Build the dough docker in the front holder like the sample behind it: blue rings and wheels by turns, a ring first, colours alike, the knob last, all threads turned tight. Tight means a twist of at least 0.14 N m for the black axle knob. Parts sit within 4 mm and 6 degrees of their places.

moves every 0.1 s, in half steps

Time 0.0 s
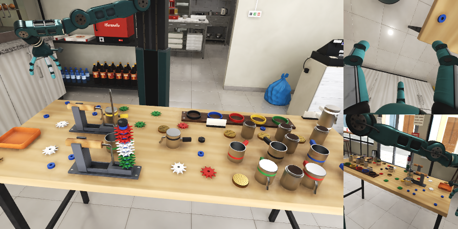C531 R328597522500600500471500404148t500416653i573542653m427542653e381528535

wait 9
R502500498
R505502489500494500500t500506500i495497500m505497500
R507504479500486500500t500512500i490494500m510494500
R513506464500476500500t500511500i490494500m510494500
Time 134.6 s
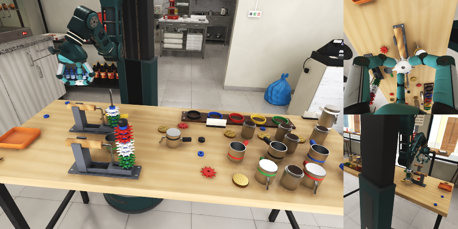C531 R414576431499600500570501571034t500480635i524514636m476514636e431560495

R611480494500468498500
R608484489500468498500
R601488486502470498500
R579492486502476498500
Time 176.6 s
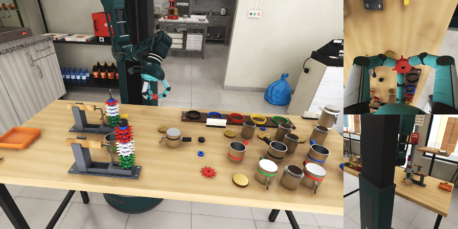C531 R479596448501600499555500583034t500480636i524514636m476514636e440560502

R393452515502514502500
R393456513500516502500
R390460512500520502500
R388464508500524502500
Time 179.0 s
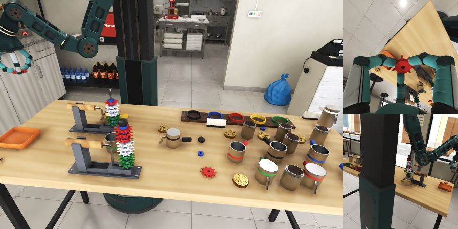C531 R338573450501600500598499520034t500480636i524514636m476514636e400551485

R386482498498502502500
R394478501
R417478501500502502500
R443482500
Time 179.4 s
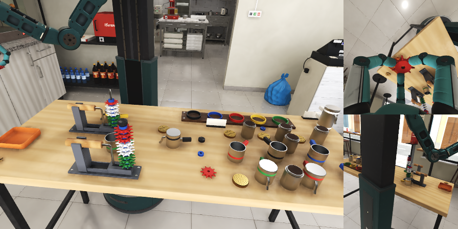C531 R317569451501600500598499519034t500480636i524514636m476514636e385542482

R473490499
hold
R500498498498500502500
hold
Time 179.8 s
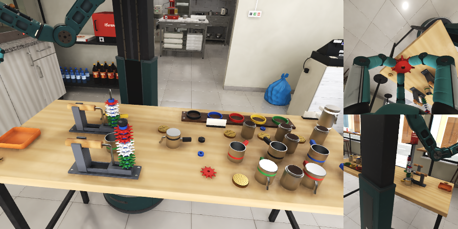C531 R314568451500600500598500519034t500480636i524514636m476514636e383540481

R500500500
B498500504
B495500512
B491500523
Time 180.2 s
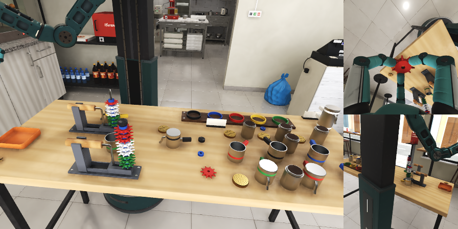C531 R315568450500600500598500520034t500480636i524514636m476514636e384540482

R504498499 B487500533
B483499541
B479499549
B476499556
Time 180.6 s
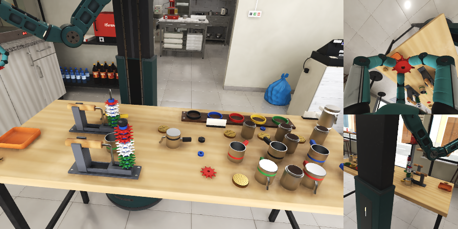C531 R326568442500600500595500530034t500480636i524514636m476514636e391540482

B473499563
B471498570
R502500500 B469498575
B467497579
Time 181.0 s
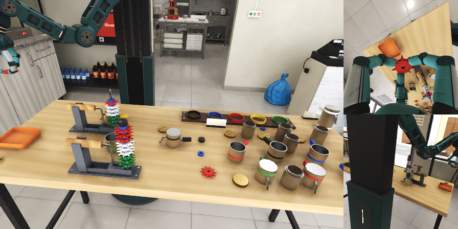C531 R347568434500600500588500548034t500480636i524514636m476514636e403540485

B466497582
B464497585
B464497585
B463497587
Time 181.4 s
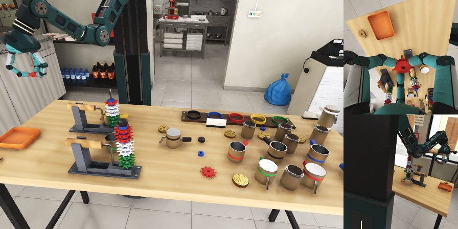C531 R376568429500600500574500568034t500480636i524514636m476514636e418540492

B464497586
R500500500 B464497584
B465497582
B467497578
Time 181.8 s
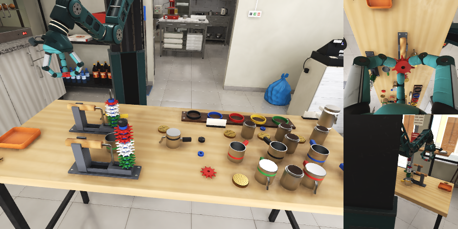C531 R405568431500600500555500584034t500480636i524514636m476514636e430540502

B469497572
R498500499 B471498567
B474498560
B477498554
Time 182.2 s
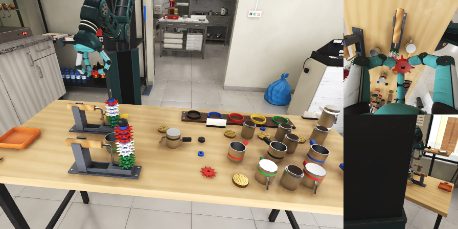C531 R427568438500600500537500593034t500480636i524514636m476514636e438540513

R499500499 B480498548
B484499539
R499500498 B488499530
B491499521
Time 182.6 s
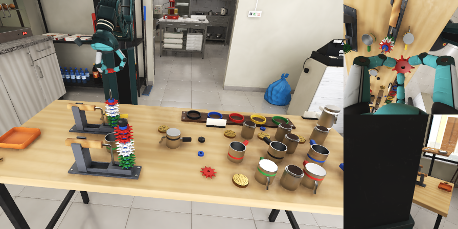C531 R439568444500600500526500596034t500480636i524514636m476514636e441540519

B494499513
R499502498 B500499506
B508499507
B517499515
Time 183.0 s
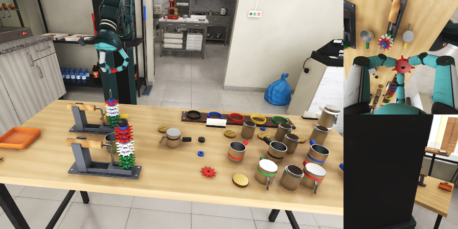C531 R441568444500600499524500597034t500480636i524514636m476514636e442540520

B527500526
B536501537
R509502496 B545501544
B552502548
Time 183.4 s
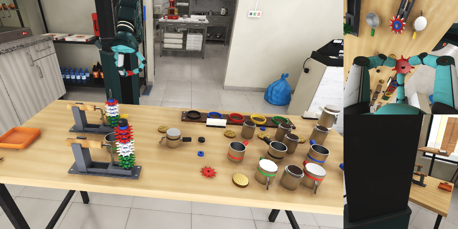C531 R462568436501600500517500599034t500480636i524514636m476514636e458540512

B559503554
R504500500 B564504559
B568504561
B572505562
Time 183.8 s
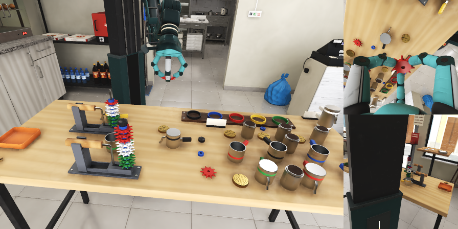C531 R505568427501600500502500600034t500480636i524514636m476514636e488540502

B574505564
B574505563
B573505561
B571505559
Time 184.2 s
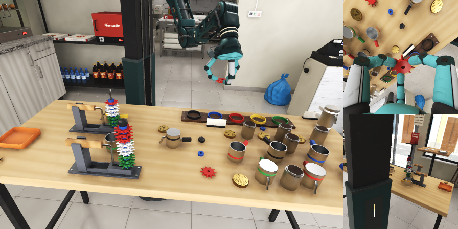C531 R556568425500600500484500599034t500480636i524514636m476514636e526540495

B567505555
B563504550
B557504544
B549503538
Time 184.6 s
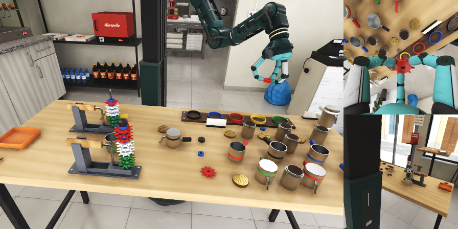C531 R600568430500600500469500595034t500480636i524514636m476514636e560540495

R494498500 B541503532
B532502523
B524502516
R492498500 B514502508
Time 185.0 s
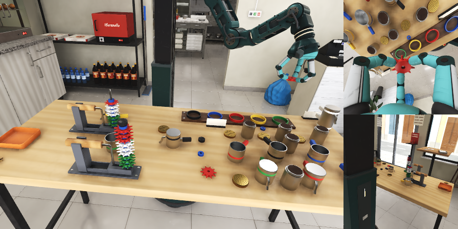C531 R623568435500600500462500592034t500480636i524514636m476514636e577540497

B506502502
B502501496
B502501489
R498498500 B505501482
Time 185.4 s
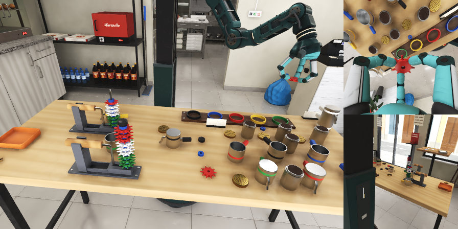C531 R622568434500600500463500593034t500480636i524514636m476514636e579540496

B508501473
B511501465
R504502498 B513501456
R500500498 B515501448
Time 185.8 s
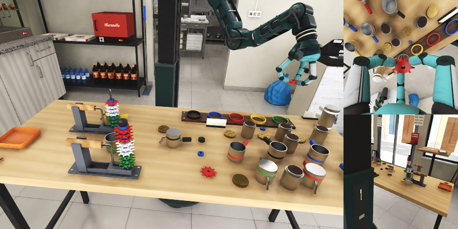C531 R617568425500600500471500596034t500480636i524514636m476514636e578540491

B517501440
B519500433
R498500498 B521500426
B522500420
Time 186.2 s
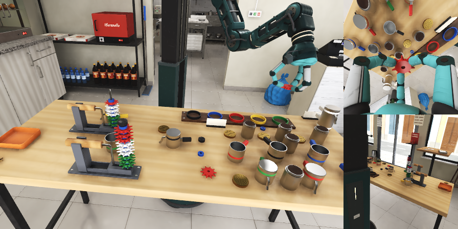C531 R604568410500600500486500599034t500480636i524514636m476514636e577540481

B524499415
B525499409
R497500499500502500500 B526498405
B526498402
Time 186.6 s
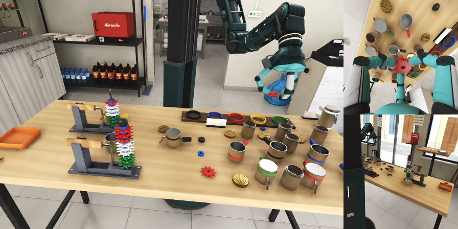C531 R583568393500600500509500600034t500480636i524514636m476514636e571540468

B527498400
R500500500 B528497399
B529497398
B529497398
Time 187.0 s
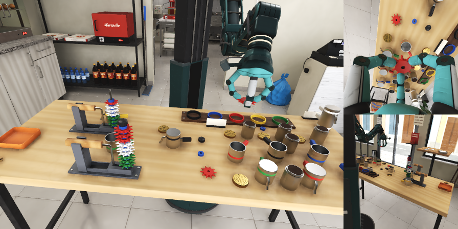C531 R554568381500600500534500594034t500480636i524514636m476514636e562540456

B528497401
B528497402
B527497405
B527497408
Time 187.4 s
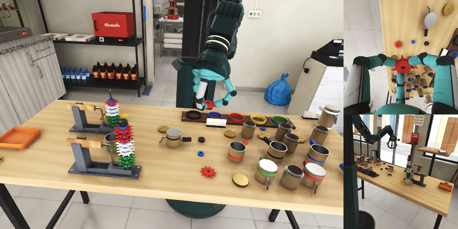C531 R523568375500600500557500582034t500480636i524514636m476514636e550540446

B525497412
B524497418
B523497423
B522497430
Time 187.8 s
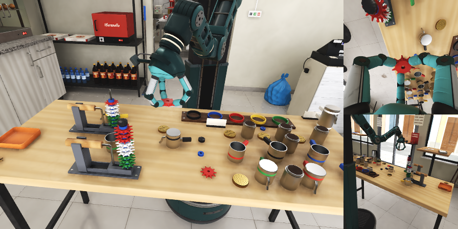C531 R494568378500600500574500567034t500480636i524514636m476514636e537540441

R502500501 B520497436
B518498443
B515498451
R502498500 B513498458
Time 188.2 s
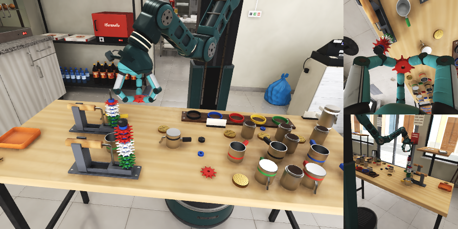C531 R474568383500600500584500554034t500480636i524514636m476514636e527540438

B511498465
R502498500500498500500 B509498472
B507498479
B505498487
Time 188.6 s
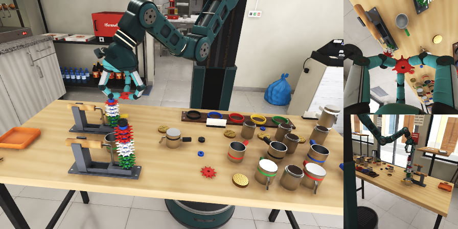C531 R464568388500600500588500547034t500480636i524514636m476514636e522540438

B502498494
R502500500
hold
hold
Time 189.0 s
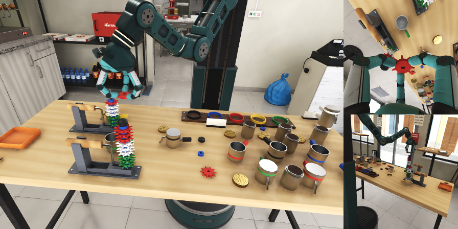C531 R464568388500600500589500546034t500480636i524514636m476514636e521540438

hold
hold
R490502515500506500500 B500500500
R480502536500512500500
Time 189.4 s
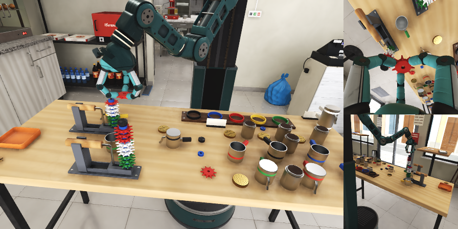C531 R463568389500600500589500545034t500480636i524514636m476514636e521541438

R464504566500520500500
R452506587502524500500
R442508600502530500500
R440508600500532500500
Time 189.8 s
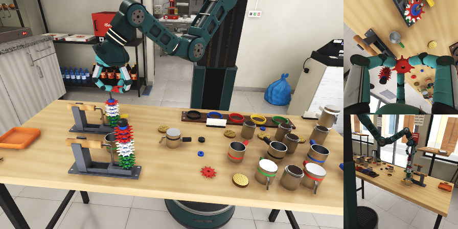C531 R454569405500600500596500529034t500480636i524514636m476514636e518542445

R442508600500532500500
R447508593500528500500
R460504574500522500500
R470502551502516500500
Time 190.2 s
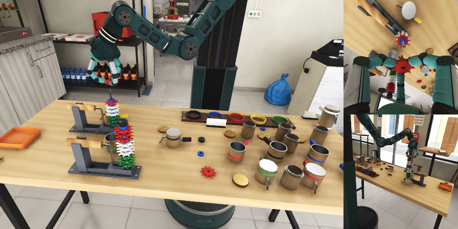C531 R443571424501600499600500510034t500480636i524514636m476514636e513542453

R485502526
hold
R500500500500500502500
hold
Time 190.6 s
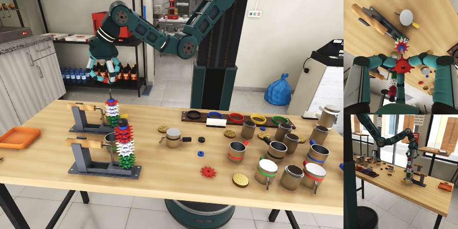C531 R441571427500600500600500506034t500480636i524514636m476514636e512542454

hold
R502500500
hold
R498510502
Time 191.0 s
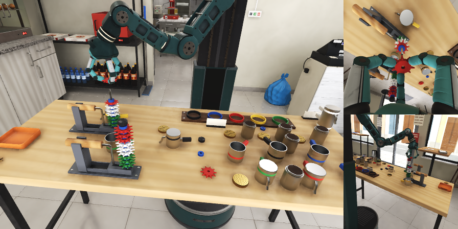C531 R441571427500600500600500506034t500480636i524514636m476514636e513542454

R493526507500500498500
R491540511
R495542509
R498538504
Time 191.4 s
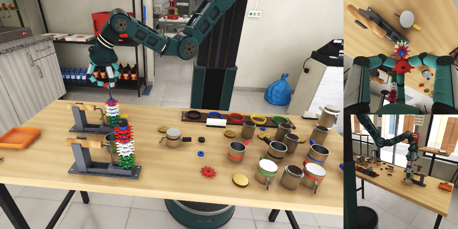C531 R440578429501600500600499506034t500480636i524514636m476514636e513543455

R500532500
R500534500
R502540500
R500542500
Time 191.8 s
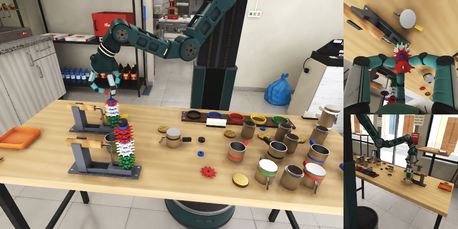C531 R440585429501600500600499506034t500480636i524514636m476514636e515545456

R500536500
R500524500
hold
hold
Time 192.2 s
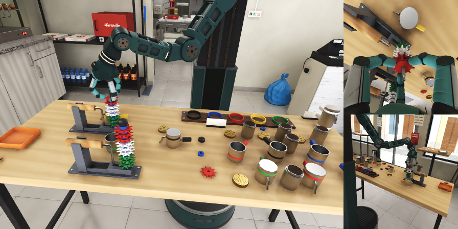C531 R440591429501600500600499506034t500480636i524514636m476514636e516545456

hold
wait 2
R500500500500500502500t500498500i499499499m501499499
R500498500t500492502i502501501m498501501
R502494500t500488502i504503502m496503502
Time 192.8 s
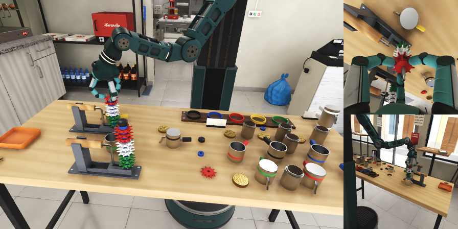C531 R440590429500600500600500506038t500475637i525514636m475514636e517546457

R502480500t500489502i505503502m495503502
R500464500
R498442498
R502432498
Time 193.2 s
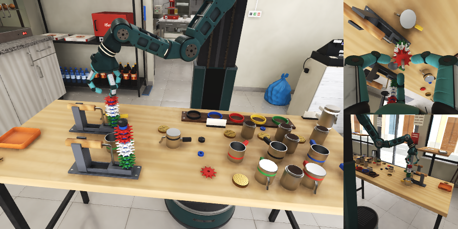C531 R440582429499600500600501506050t500467638i529517638m471517638e515545456

R519436492
R540452482
R570476472
R593496462
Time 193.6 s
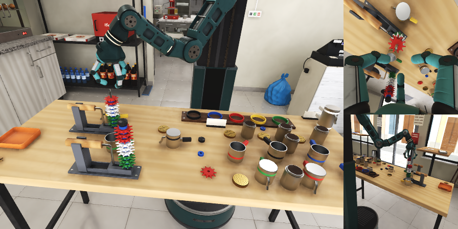C531 R450574425499600500600501506050t500467638i529517638m471517638e518546454

R603518461
R601532463
R598546467
R594552468
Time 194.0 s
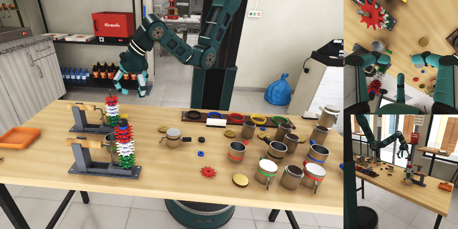C531 R471581417499600500600501506050t500467638i529517638m471517638e532553455

R592558468
R590558468
R592558468
R594556468
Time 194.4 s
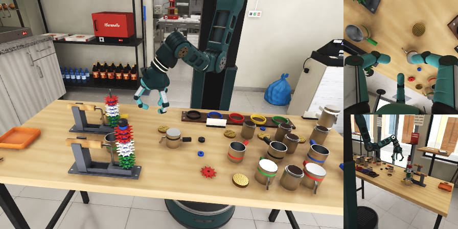C531 R489592411499600500600501506050t500467638i529517638m471517638e545558459

R594554466
R595554464
R595552464
R595550464
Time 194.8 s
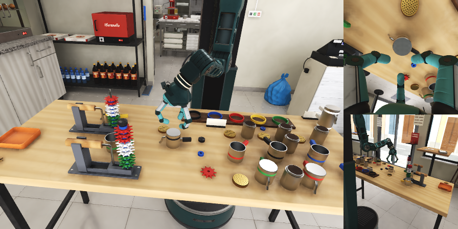C531 R509603403499600500600501506050t500467638i529517638m471517638e554559463

R595552462
R591556462
R582562467
R570564472
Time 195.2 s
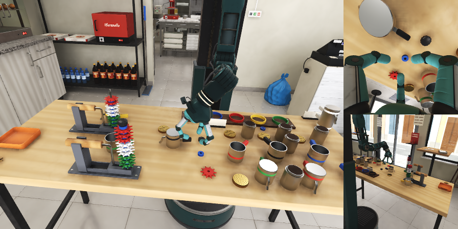C531 R527615396499600500600501506050t500467638i529517638m471517638e558560462

R544556481
R523544491
R508526497
hold
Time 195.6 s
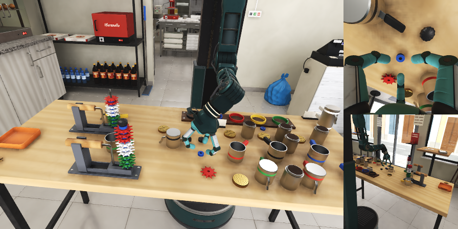C531 R531623394499600500600501506050t500467638i529517638m471517638e559559461

hold
hold
hold
R500512498t500503499i497498499m503498499
R498524498t500506499i495497499m505497499
